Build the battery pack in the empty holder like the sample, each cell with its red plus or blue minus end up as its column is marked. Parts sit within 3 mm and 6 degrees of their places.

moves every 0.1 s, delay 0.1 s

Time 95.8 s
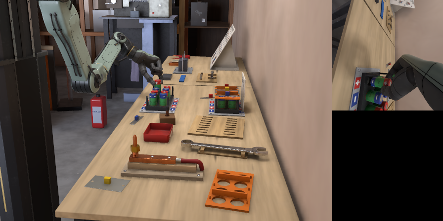C518 R488605688540575448580499561012t520535649i520579650m509554576r487551567e418585619

R500512499
R500510499
R500508500
R500505500
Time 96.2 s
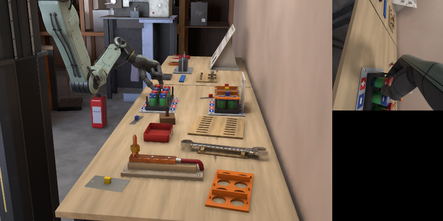C518 R487609688540575448580499561012t520535649i520579650m509554576r487551567e417586617

hold
hold
hold
Rt501515496i502486496
Rt500501500i500499500
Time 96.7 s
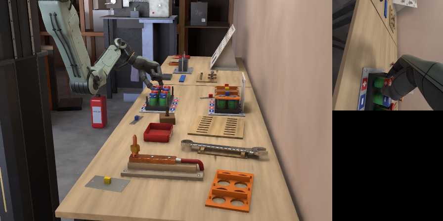C518 R487610688541575448579499561013t520535649i520580650m509554576r487551567e417586617

Rt500499500i500501500
hold
Rt500500499i500500499
Rt500499500i500501500
R500500500t500495500i499505500m500500501r500500501
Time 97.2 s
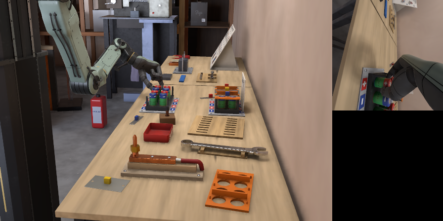C518 R488610688541575448579499561017t519532649i520582650m509554576r487551567e417586617

Rt500493500i499506500m500499506r500498506
Rt500495500i499504500m500498509
Rt500498500i500501500m499498509r500499507
R499495501i500499500m499500507r500499507
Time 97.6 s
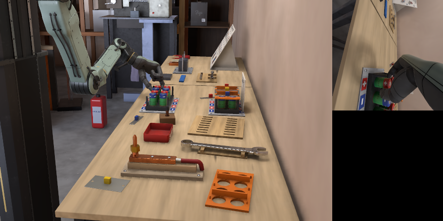C518 R488610688541575448579499561024t519526649i519587650m508552585r487549574e417586617

R497487503m500500503
R496480505m500501502
R496478506m500500502r500500501
R496482505r500500501
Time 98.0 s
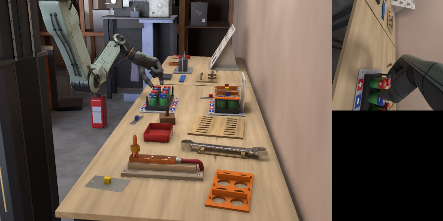C518 R486602690541575448579499561024t519526649i520587650m508552589r487548579e418584620

R497489503
R499494501
hold
hold
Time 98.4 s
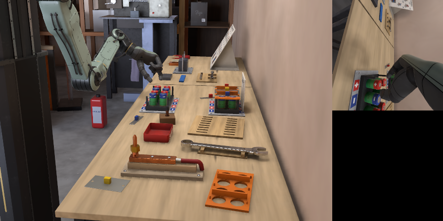C518 R486599691541575448579499561024t519526649i520587650m508552589r487548580e418584622

hold
R504497494t500496500i500504500
R509494485500499500500t500492500i500507500
R518495471500497500500t500490500i500510500
R527496459500496500500t500489500i500510500
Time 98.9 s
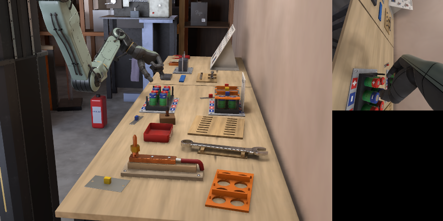C518 R488598686541575449579499562032t519521649i520592650m508552590r487548580e419586617

R532498452500496500500t500489500i500511500
R534499449500496500500t500489500i500511500
R535500448500496500500t500489500i500511500
R534500448500496500500t500489500i500510500
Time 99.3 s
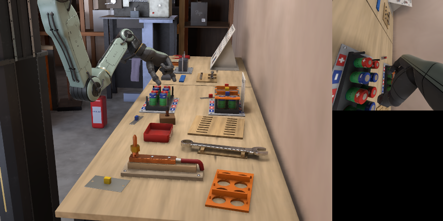C518 R504597662544576452574499567056t519505649i519608650m508552590r487548580e420592601

R533500449499496500500t500489500i500510500
R533500450499496499500t500489500i500510500
R532501451500496499500
R531501452500496500500
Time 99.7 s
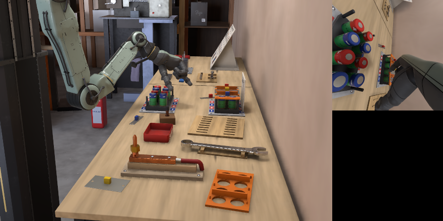C518 R517597642547576455570499572075t519492649i519620650m508552590r487548580e419594589

R530501452500496500500
R528501452500497499500
R526502452499497499500
R525501452499496500500
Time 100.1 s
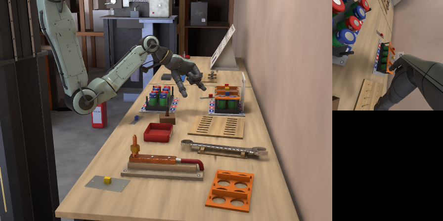C518 R529598621549576458565499576077t519491648i519621649m508552590r487548580e419595583

R523501451500496500500
R521502450500496500500
R519503449500496500500
R518503448500496500500
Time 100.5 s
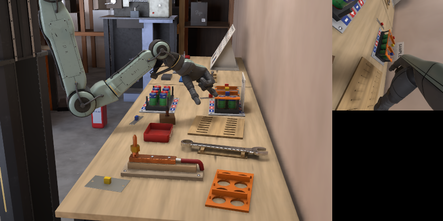C518 R540599596552576462559500580077t519491649i520621649m508552590r487548580e421595578

R516503447500496500500
R514503446499496500500
R511504444499496500500
R509504443500496500500
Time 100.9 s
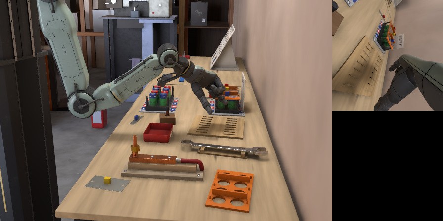C518 R545600575554576465554500584077t519491649i519621649m508552590r487548580e426594572

R506505442500496500500
R504505441499495500500
R501505440499495501500
R498506439500496501500
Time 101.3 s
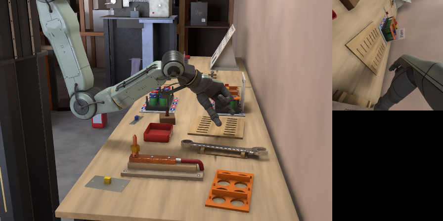C518 R547602549557576469548500588077t519491649i519621649m508552590r487548580e431592564

R495507439500496500500
R493506439499496500500
R492506438499495501500
R491507438499495501500
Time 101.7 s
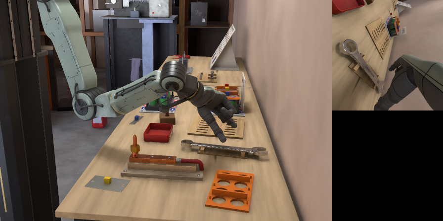C518 R543605519559576475540500592077t519491649i520621649m508552590r487548580e436588551

R491508439500496501500
R491508440500496501500
R492507443499496501500
R493507447499496501500
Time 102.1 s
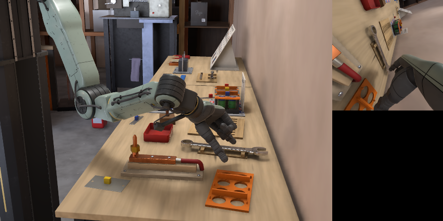C518 R540609496561577479534500594077t519491649i520621649m508552590r487548580e441581536

R494508455500497501500
R495507464499498500500
R497506476499499500500
R499505487
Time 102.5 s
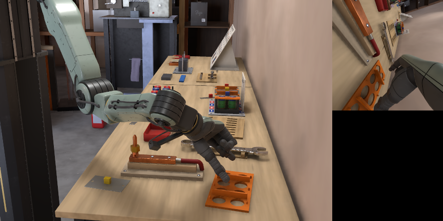C518 R537612477562577482529500596077t519491649i520621649m508552590r487548580e444574524

R501504495
R501503499
hold
R500501501500499500500
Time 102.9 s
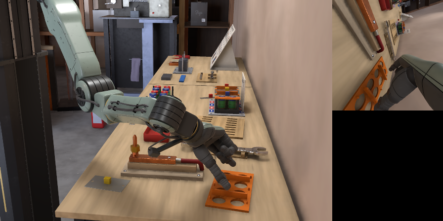C518 R537613475561577481529500596077t519491649i520621649m508552590r487548580e444573523

hold
R500500500
R500501500
R501506500
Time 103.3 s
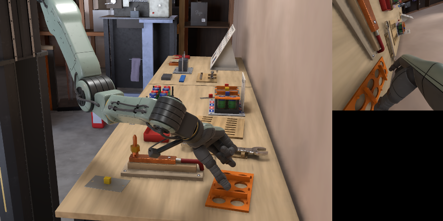C518 R537614475562577482528500596077t519491649i520621649m508552590r487548580e444573523

R501511500
R502512500
R502510500
R502508500
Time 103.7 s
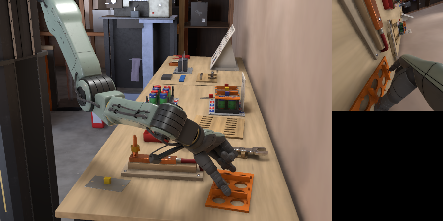C518 R538619475562577482528500596077t519491649i520621649m508552590r487548580e445572523

R501507499
hold
R500501500
hold
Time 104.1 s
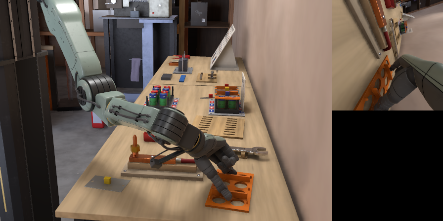C518 R538621475562577482528500596077t519491649i520621649m508552590r487548580e445572522

hold
Rt500502500i500496500
Rt500506500i500493500
Ri500494500
Rt500505500i500494500
Rt500505500i500493500
